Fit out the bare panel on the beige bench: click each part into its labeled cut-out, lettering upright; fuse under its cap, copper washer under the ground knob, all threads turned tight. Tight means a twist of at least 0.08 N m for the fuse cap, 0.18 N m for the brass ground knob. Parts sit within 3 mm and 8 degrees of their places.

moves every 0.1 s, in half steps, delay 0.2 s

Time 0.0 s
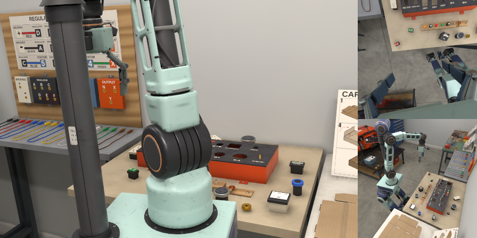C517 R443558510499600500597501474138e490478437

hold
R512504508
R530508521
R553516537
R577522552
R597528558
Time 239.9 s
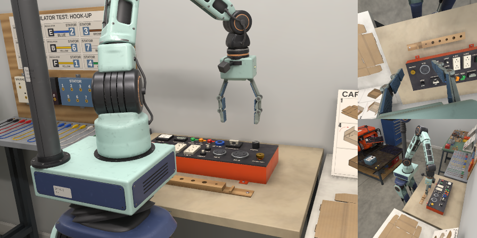C517 R543586529500600501407500537090e473467507

hold
hold
hold
hold
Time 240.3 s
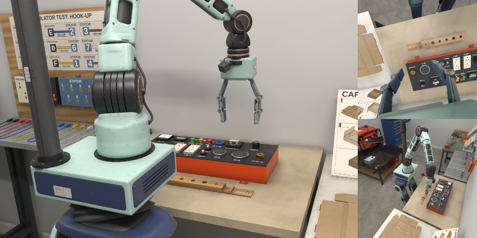C517 R543586529500600501407500537090e473467508

hold
hold
hold
hold
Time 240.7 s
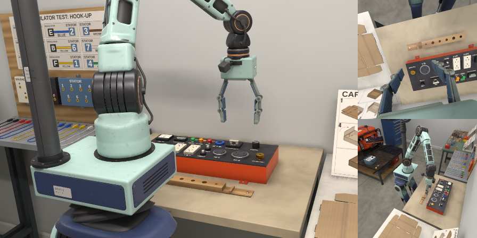C517 R543586529500600501407500537090e473467508

hold
hold
hold
hold
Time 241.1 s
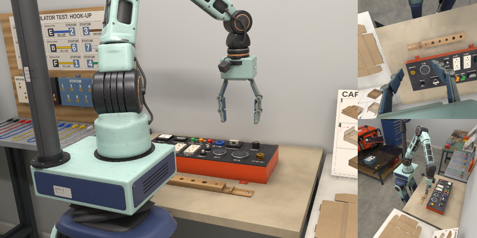C517 R543586529500600501407500537090e473467508

done
